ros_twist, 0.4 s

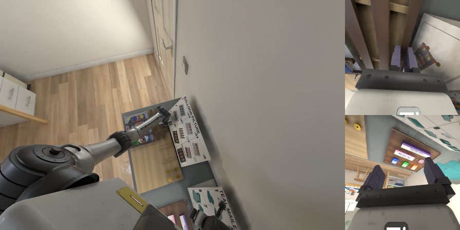R 74 -210 1077, -20 7 -98, -7 -100 -6, 94. L 426 247 854, 0 0 -100, 77 -64 0, 13. Base. Camera 207 31 1795, 30 20 -93, 56 -83 0

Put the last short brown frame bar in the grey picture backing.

right_twist: {linear: {x: 0.000, y: 0.000, z: 0.000}, angular: {x: 0.00, y: 0.00, z: 0.00}}
right_gripper: {position: 0.094}
left_twist: {linear: {x: -0.002, y: 0.005, z: 0.045}, angular: {x: 0.00, y: 0.00, z: -0.03}}
left_gripper: {position: 0.000}
cmd_vel: {linear: {x: 0.000, y: 0.000}, angular: {z: 0.000}}
